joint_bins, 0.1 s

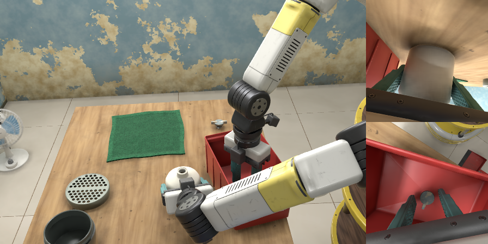R joints -23 51 -3 95 -11 37 -14, 602 56 32, 0 0 -100, -69 72 0, 50. L joints 28 74 30 63 27 55 -116, 767 71 45, 15 -85 -50, 98 17 0, 89. Camera 723 835 797, 3 -81 -58, -100 0 -6

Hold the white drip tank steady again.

128 126 128 128 128 130 128 116 128 128 128 128 128 128 128 192
